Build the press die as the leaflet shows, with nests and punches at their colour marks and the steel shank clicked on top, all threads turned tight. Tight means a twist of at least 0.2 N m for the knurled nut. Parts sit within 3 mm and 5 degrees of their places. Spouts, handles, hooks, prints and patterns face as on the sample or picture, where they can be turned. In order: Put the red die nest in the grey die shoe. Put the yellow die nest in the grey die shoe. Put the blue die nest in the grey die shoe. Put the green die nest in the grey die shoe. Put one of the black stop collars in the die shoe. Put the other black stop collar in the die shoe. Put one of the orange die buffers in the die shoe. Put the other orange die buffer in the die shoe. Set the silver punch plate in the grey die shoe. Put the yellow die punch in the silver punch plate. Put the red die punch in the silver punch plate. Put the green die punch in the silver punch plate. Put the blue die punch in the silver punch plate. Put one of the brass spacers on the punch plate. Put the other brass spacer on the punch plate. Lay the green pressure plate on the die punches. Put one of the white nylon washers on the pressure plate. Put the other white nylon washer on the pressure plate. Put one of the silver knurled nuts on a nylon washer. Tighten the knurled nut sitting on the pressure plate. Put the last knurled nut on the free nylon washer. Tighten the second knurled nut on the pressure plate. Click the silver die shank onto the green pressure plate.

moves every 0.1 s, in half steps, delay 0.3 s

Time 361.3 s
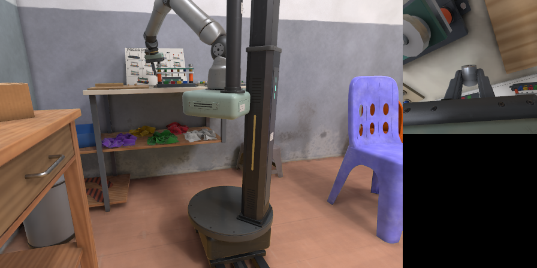C515 R431499627512595527401508514024e469410539

R532470484535508490500
R534470483537508491500
R535470484535508493500
R537470483534510491500
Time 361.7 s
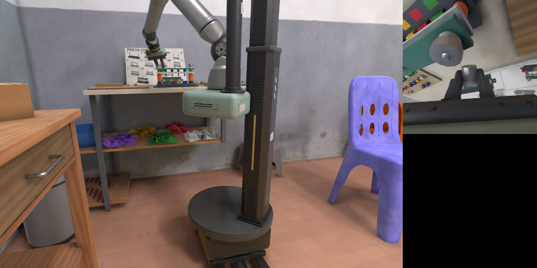C515 R439492624521584550403510524024e467404523

R537472483535510490500e462524416
R535472481535508490500e457536413
R537472480534508491500
R538472478535510493500
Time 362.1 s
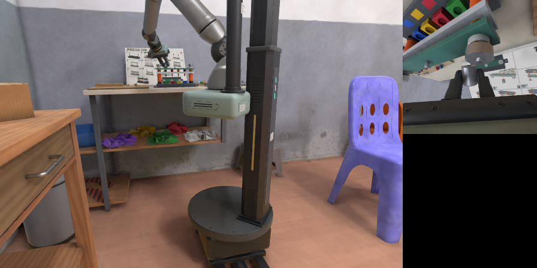C515 R447486620530566569406508533024e462406505

R538476478535510493500
R535482478534508491500
R531492483530508493500
R522502486524506493500
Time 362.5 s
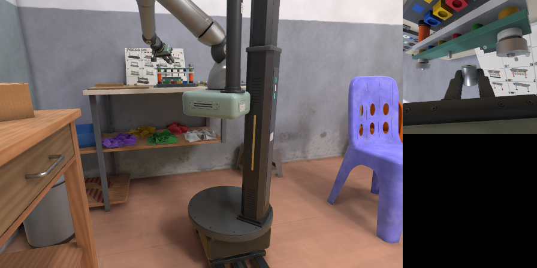C515 R455480615538544581409504540024e452417487

R513510493516504496500
R506512497507502499500
R501510501
R500504500
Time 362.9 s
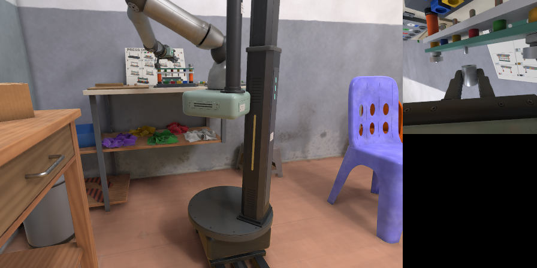C515 R461479612543526586411500545024e444435476

hold
hold
R500506500
R500514500
R500516500
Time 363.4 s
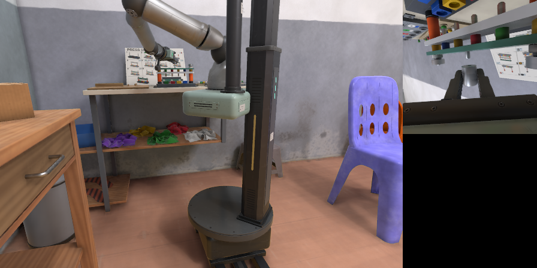C515 R461481612543526586411500545024e443436476

R500512500
R500512500
R500514500
R500514500
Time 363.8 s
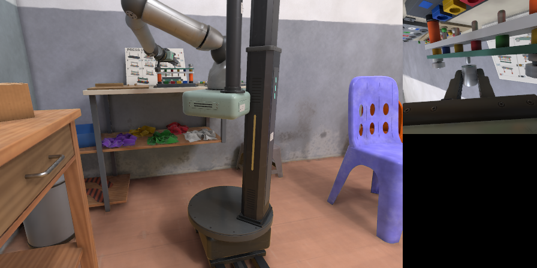C515 R461483612544526586411500545024e442439476

R500512500
R500512500497500503500
R501516501494500503500
R500520503493500501500
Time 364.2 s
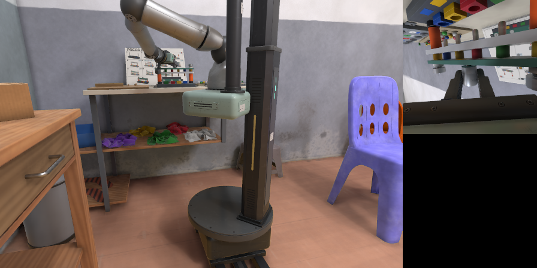C515 R461486612544526586411500545024e441441476

R500524503493500501500
hold
hold
R500518503496500501500
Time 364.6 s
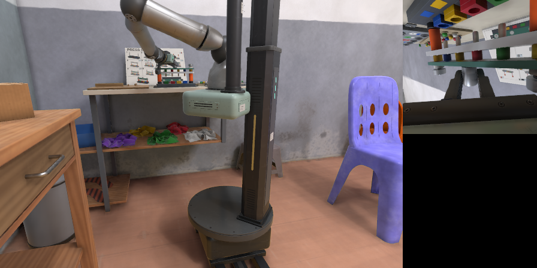C515 R461486612544527586411500545024e441440477

R500510500497500500500
R499504499499500499500
R499498499501500499500
R499496499
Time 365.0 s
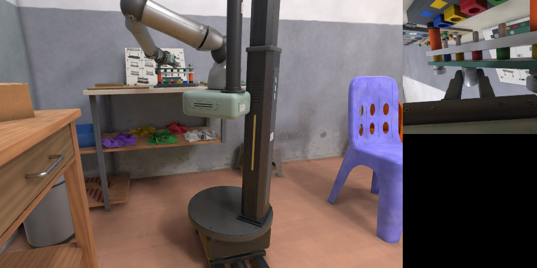C515 R461486612544526586411500545024e441440477

hold
hold
hold
R500492500
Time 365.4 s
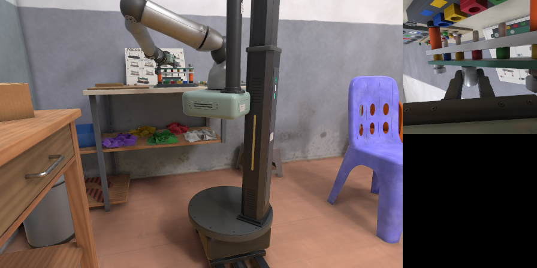C515 R461486612544526586411500545024e441441476

R500486500
R500482500
R500484500
R500490500
